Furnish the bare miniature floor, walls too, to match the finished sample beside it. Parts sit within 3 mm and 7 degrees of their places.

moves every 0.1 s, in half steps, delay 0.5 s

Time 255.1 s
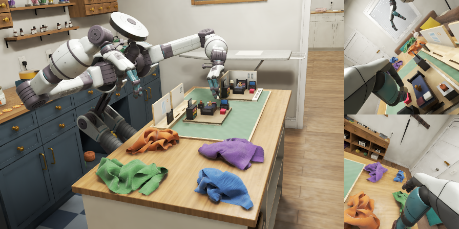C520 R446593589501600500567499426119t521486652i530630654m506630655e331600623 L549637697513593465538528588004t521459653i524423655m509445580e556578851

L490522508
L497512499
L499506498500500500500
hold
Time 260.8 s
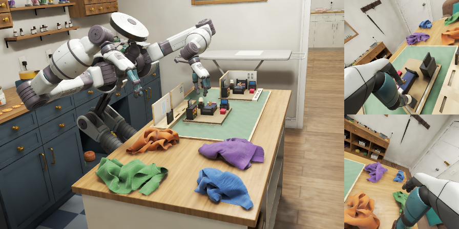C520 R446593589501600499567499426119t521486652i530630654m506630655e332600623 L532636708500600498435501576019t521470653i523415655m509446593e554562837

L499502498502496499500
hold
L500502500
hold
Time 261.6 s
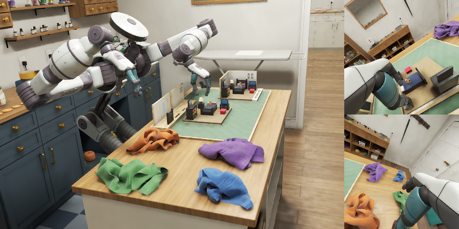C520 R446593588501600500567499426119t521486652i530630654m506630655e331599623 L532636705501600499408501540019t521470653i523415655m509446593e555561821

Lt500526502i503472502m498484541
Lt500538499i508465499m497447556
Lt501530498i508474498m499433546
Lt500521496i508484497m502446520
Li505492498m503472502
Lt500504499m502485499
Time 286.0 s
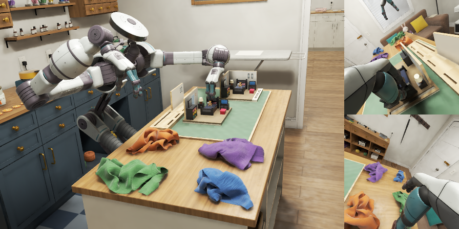C520 R446593588501600500567499426119t521486652i530630654m506630655e331599623 L547644708500600497539503592003t521455653i534432654m509432654e560613843

Lt500507500i500491500m500491500
Lt500507501i500492500
Lt500504501i500495500m500495500
hold
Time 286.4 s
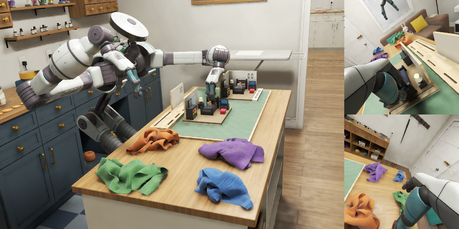C520 R446593588501600500567499426119t521486652i530630654m506630655e331599623 L547645708500600497539503592006t521457653i533430655m509430655e560613843

Lt500499500
L500498500
hold
L500494500
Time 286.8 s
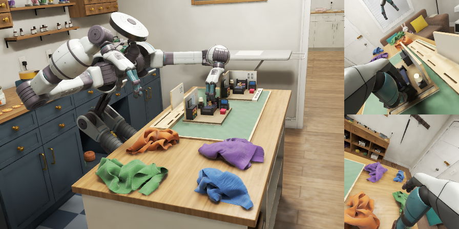C520 R446593588501600500567499426119t521486652i530630654m506630655e331599623 L547645708500600497539503592020t521463653i533422655m509422655e560613843

L500478500
L498458501
L489438504499492498500e501462506
L475430509500480496500
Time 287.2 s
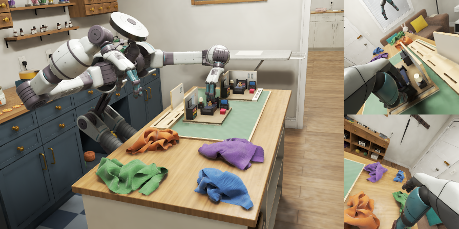C520 R446593588501600500567499426119t521486652i530630654m506630655e331599623 L547645708500600497539503592020t521462653i533422655m509422655e560613843

L453434519499462494500
L435448527498446492500
L427462529499436489500
L426472527500432488500
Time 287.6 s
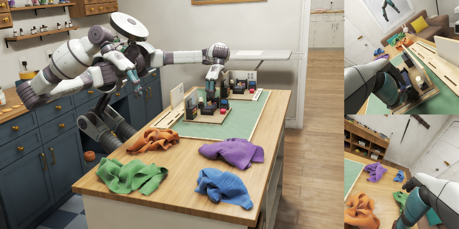C520 R446593588501600500567499426119t521486652i530630654m506630655e331599623 L547639708500600497539503592020t521462653i533422655m509422655e560611842

L427480525501430490500e503450469
L427484525503428489500e508442441
L425488526506426490500e509428408
L422488525509422491500e504412376
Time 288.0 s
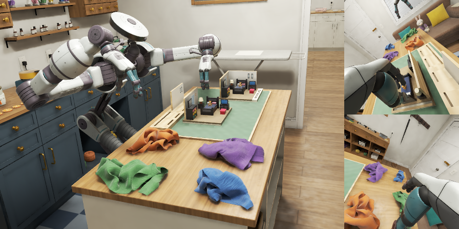C520 R446593589501600500567499426119t521486652i530630654m506630655e331599623 L537626712506600497509502600020t521462653i533422655m509422655e559601848

L421488526511424491500e493402355
L421488526511430491500e482406352
L425494526512438493500e469394373
L436508524511452496500e454386404
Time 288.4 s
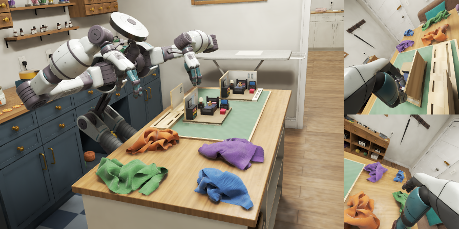C520 R446593589501600500567499426119t521486652i530630654m506630655e331599623 L522622719514599503459503591020t521462653i533422655m509422655e559589843

L453516519510466497500e453398437
L474516510506482499500e467434466
L490512503e484468488
L500508500e496488500
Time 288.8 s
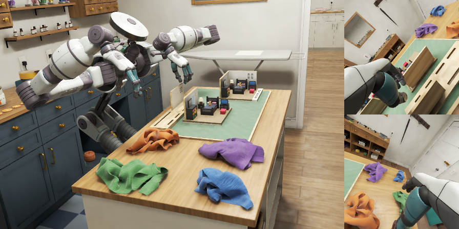C520 R446593588501600500567499426119t521486652i530630654m506630655e331599623 L505620725514598515419502558020t521462653i533422655m509422655e559571817

L501504502501500502500
hold
hold
hold
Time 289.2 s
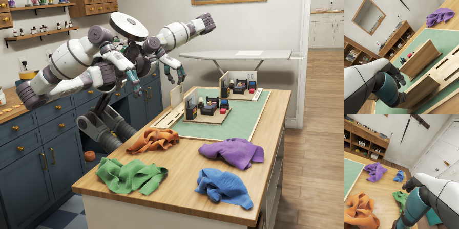C520 R445593588501600500567499426119t521486652i530630654m506630655e332599623 L497623728512597522408502540020t521462653i533422655m509422655e550551803

hold
L500524500
L501546502501500502500e501502493
L501560502e495490491
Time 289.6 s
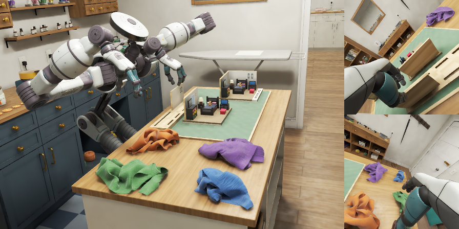C520 R446593589501600500567499426119t521486652i530630654m506630655e331599623 L497624729512597523408502540020t521462653i533422655m509422655e549550803

L500558500e499498487
L498544501
L500524500498500501500
L502508499
L502504499
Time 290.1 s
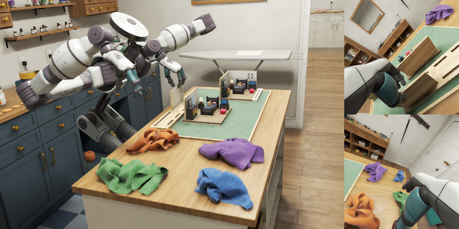C520 R446593589501600500567499426119t521486652i530630654m506630655e331599623 L497628729511597523408501540020t521462653i533422655m509422655e550551802

hold
hold
hold
Lt500497500i500503500m500504500
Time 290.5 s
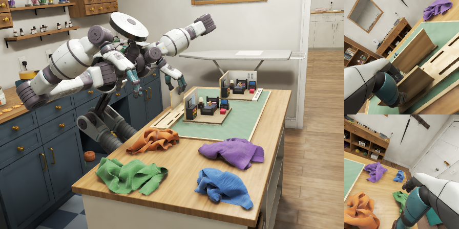C520 R446593588501600500567499426119t521486652i530630654m506630655e331599623 L497638729511597523408500540020t521462653i533422655m509422655e550552799

Lt500495500i500505500m500506500
hold
Lt500496500i500505500m500506500
Lt500496500i500505500m500506500
Lt500496500i500505500m500506500
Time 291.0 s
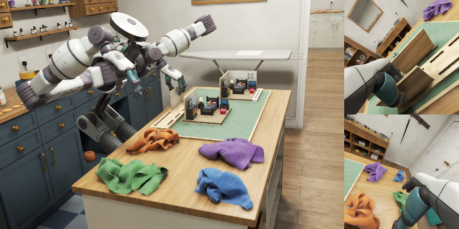C520 R446593588501600500567499426119t521486652i530630654m506630655e332599623 L497638729510597523408500540020t521462653i533422655m509422655e550553799

Lt500501500i500505500m500501500
Lt500499500i500501500m500502499
Lt501489497i499504498m499505497
Lt502480494i498507497m499509496
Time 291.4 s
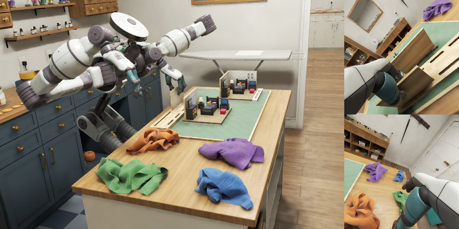C520 R446593588501600500567499426119t521486652i530630654m506630655e332599623 L497638729510597523408500540010t521457653i533427655m509428655e550553799

Lt503475490i498510495m499512494
Lt502477491
L498490501t502477491i498511496m499513494
L498472501
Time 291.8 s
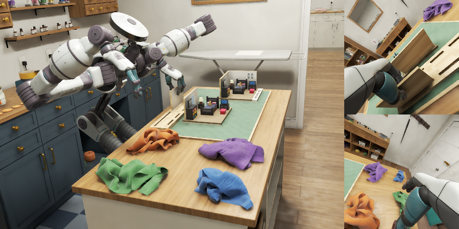C520 R446593588501600500567499426119t521486652i530630654m506630655e332599623 L497638729510597523408500540006t521458654i534431655m509431655e550552799

L509464504
L526466513500502500500
L550474525499506498500
L578480534498514497500e515516622
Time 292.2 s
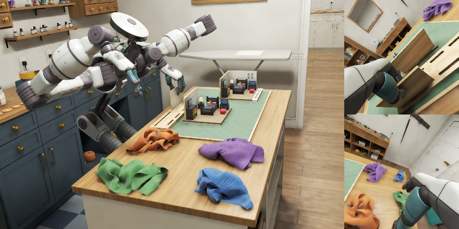C520 R446593588501600500567499426119t521486652i530630654m506630655e332599623 L497638729510597523408500540002t522454653i533431654m510432655e550553799

L596486533495526496500e509524653
L603486525493540492500e500530669
L602486514490552490500e492548679
L590486505487562489500e485572675
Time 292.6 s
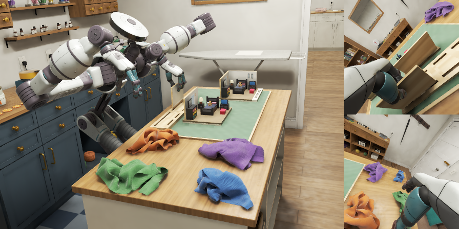C520 R445593588501600500567499426119t521486652i530630654m506630655e331599623 L499632730511597523409501541002t522454653i533431655m510432655e550550805

L578490500483570489500e473590670
L568492494481574490500e464590662
L561494491480574493500e458584638
L551496488480568497500e461570606
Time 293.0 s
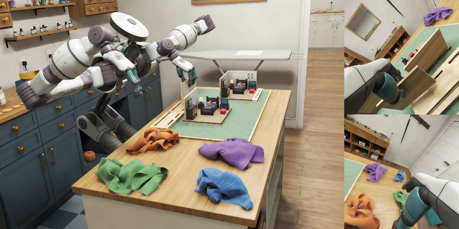C520 R446593589501600500567499426119t521486652i530630654m506630655e331599623 L518629736517597518417504556002t522454653i533431655m510432655e552555834

L545496486481562499500e467550573
L541496484482554501500
L537494484486548503500
L532496484487542505500
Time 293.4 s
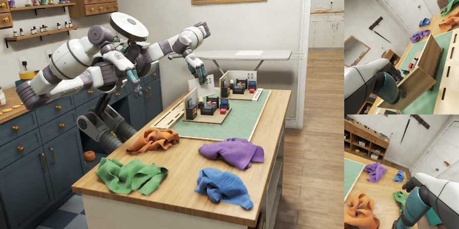C520 R446593589501600500567499426119t521486652i530630654m506630655e331599623 L536626735528596497453516587002t522454653i533431655m510432655e547570869

L531496483487540505500e510538497
L531498483489540504500e518546483
L532500480490538503500
L522510478492530502500
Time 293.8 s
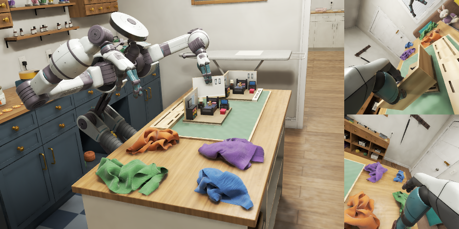C520 R446593589501600500567499426119t521486652i530630654m506630655e331599623 L545625731524594474496527596002t522454653i533431655m510432655e541581885

L512524480495520503500
L501536481497510502500
L493540483
L491532489
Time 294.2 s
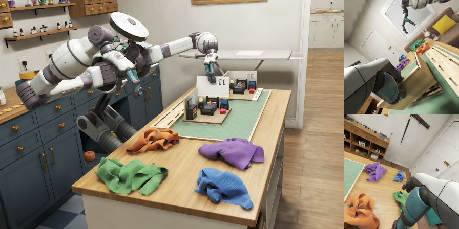C520 R446593589501600500567499426119t521486652i530630654m506630655e331600623 L551624727512591461523535591002t522454653i533431655m510432655e542588884

L494518494
L496508497
hold
hold
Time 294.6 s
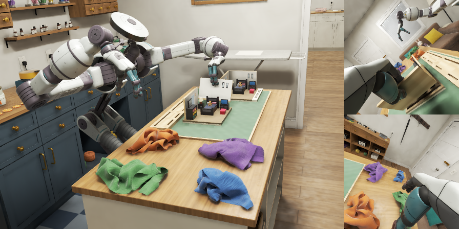C520 R446593588501600500567499426119t521486652i530630654m506630655e332599623 L554628723503590456537540584002t522454653i533431655m510432655e547596879

hold
L499498503497504502500
L499498503490506503500
L500506504492506502500e497518506
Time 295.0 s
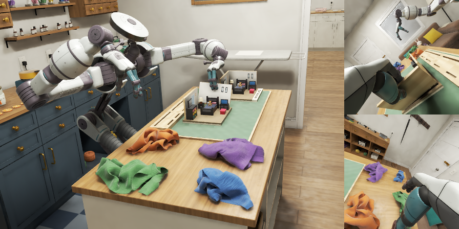C520 R446593588501600500567499426119t521486652i530630654m506630655e332599623 L553633721503590456537540584002t522454653i533431655m510432655e547598878

L501512502
L500512500
L499512498
L499506498504500500500
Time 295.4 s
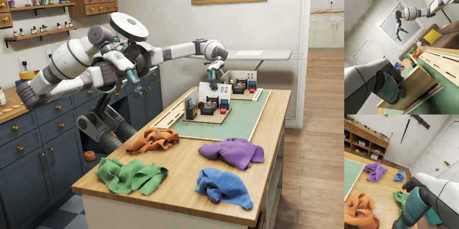C520 R446593588501600500567499426119t521486652i530630654m506630655e332599623 L553633721502589454538542583002t522454653i533431655m510432655e547599878

L497500495510500497500
L490494478522500490500
L483490461535500485500e532414425
L483490450542500481500e535398403
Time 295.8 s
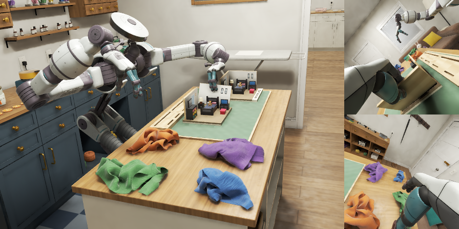C520 R446593588501600500567499426119t521486652i530630654m506630655e332600623 L553635721500588452539544581002t522454653i533431655m510432655e547602879

L486494450540498482500e528404398
L492496465527498487500e517438424
L495500482516498491500
L497502495504500491500
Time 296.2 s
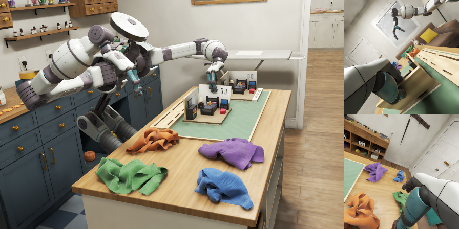C520 R446593589501600499567499426119t521486652i530630654m506630655e332600623 L552635719504592462541533585002t522454653i533431655m510432655e549598875

L494508501498500492500
L491512505496500493500
L490514503497500495500
hold
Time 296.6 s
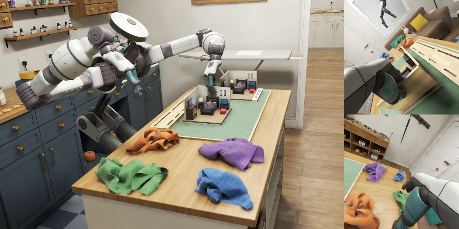C520 R445593588501600500567499426119t521486652i530630654m506630655e332600623 L549635711515598485542507590002t522454653i533431655m510432655e555580856

hold
hold
L501496506497500502500
L505486513490502506500
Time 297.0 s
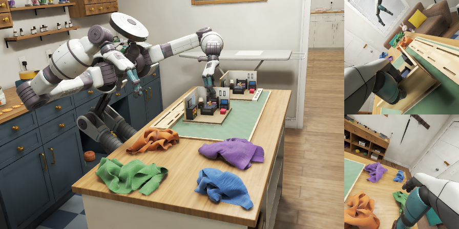C520 R446593589501600500567499426119t521486652i530630654m506630655e332600623 L548636712521597485543505590002t522454653i533431655m510432655e555578855

L513484527476502515500
L521490538465502524500e477572586
L525496545462502526500
L525496541463502523500
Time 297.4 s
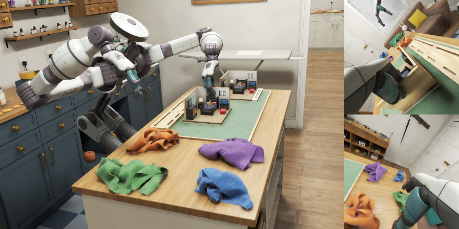C520 R446593588501600500567499426119t521486652i530630654m506630655e332600623 L548636712521596484543505590002t521454653i533431655m510432655e554578855

L517498527475502516500
L510500513486500508500
L501498502495500503500
L500500500497500502500
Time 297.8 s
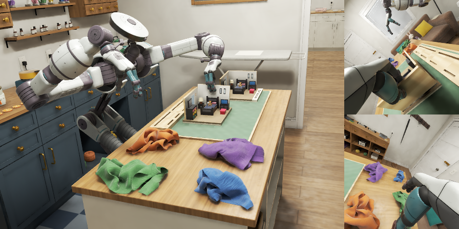C520 R446593588501600500567499426119t521486652i530630654m506630655e332600623 L550633717510594467542526587002t522454653i533431655m510432655e552587867

L501500502
Lt503477492m497514493
hold
hold
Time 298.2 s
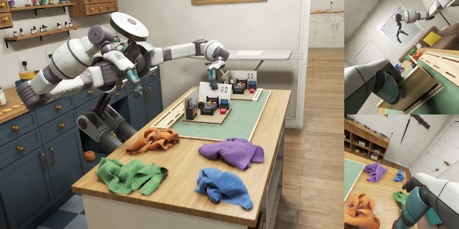C520 R446593588501600500567499426119t521486652i530630654m506630655e331599623 L553633721500588452539544581002t522454653i533431655m510432655e547600878

Lm499512494
hold
L498502501
L499506503498500501500
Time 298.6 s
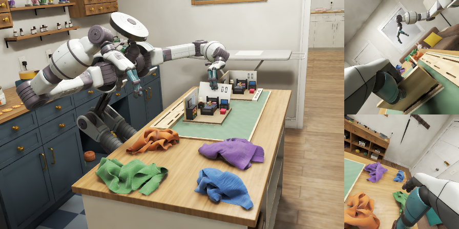C520 R446593589501600500567499426119t521486652i530630654m506630655e331599623 L553633722500587451539545580002t522454653i533431655m509432655e547601879

L499508503
L501510502
L500508500502500499500
L499504498505500497500
L492496486515500494500
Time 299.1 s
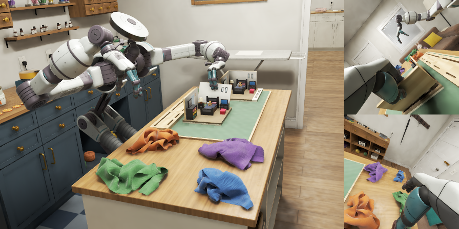C520 R446593588501600500567499426119t521486652i530630654m506630655e331599623 L553633722500587451539545580002t522454653i533431655m509432655e547601879

L484492468530500488500e528428443
Re500498500 L484488454539500483500e537402413
L485490449542498481500e531398400
L490494457534498483500
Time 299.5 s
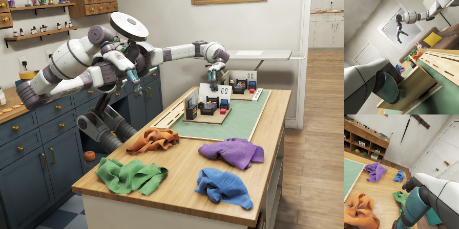C520 R446593589501600500567499426119t521486652i530630654m506630655e331599623 L553635722500587452539545581002t522454653i533431655m509432655e546602879

L493500474521498488500
L497502490507500492500
L496504500501500493500
L491508505496500493500
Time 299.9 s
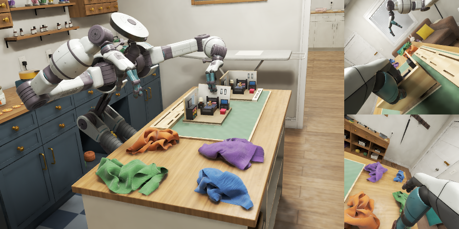C520 R446593588501600499567499426119t521486652i530630654m506630655e332600623 L551634716508595471542523588002t522454653i533431655m509432655e551590869

L489510504496500493500
L492510502497500495500
L496504500
L498502501
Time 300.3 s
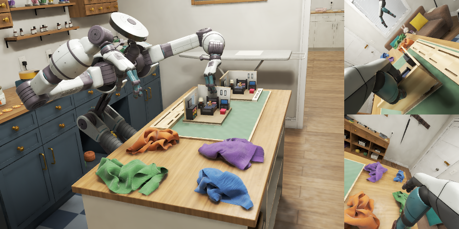C520 R446593588501600500567499426119t521486652i530630654m506630655e331599623 L550634712516597484543507590002t522454653i533431655m509432655e555579855

hold
hold
Lt501488496i499505498m499507497
Lt501500500i500501500m500501500
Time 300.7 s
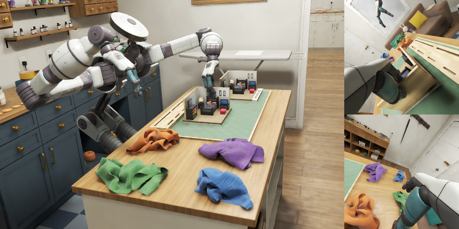C520 R446593588501600500567499426119t521486652i530630654m506630655e331599623 L548636712521596482543507590002t522454653i533431655m509432655e554579857

Lt500501500i500499500m500499500
hold
Lt500500499i500499500m500499500
Li500499500m500499500
Lt500504500i500495500m500495500
Lt500508500i500492500m500489499
Lt500507500m500492499
Lt500503500
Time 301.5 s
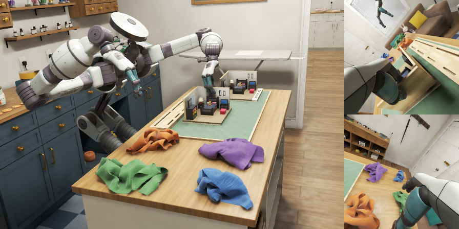C520 R446593588501600500567499426119t521486652i530630654m506630655e331599623 L548636712521596482543508590006t521457653i533430655m509431655e554579857

Lt500499500
hold
hold
hold
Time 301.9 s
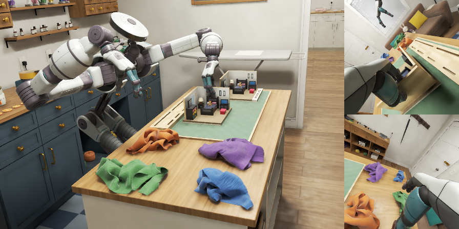C520 R446593588501600500567499426119t521486652i530630654m506630655e331599623 L548636712520596482543508590018t521462653i533424655m509423655e554579857

hold
L500498500
L500484500
L500460500e495476498
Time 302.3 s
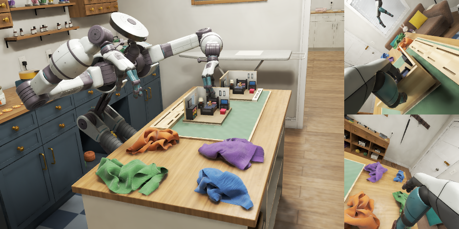C520 R446593588501600500567499426119t521486652i530630654m506630655e331599623 L548636712520596482543508590021t521462653i533422655m509421655e554579857

L500428500
L500398500
L500390500e489458497
L500396500e489456492
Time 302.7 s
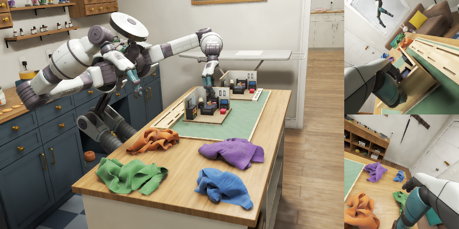C520 R446593588501600500567499426119t521486652i530630654m506630655e331599623 L548636712520596482543508590020t521462653i533422655m509421655e554579857

L500426500e491466496
L500464500e497486495
hold
hold
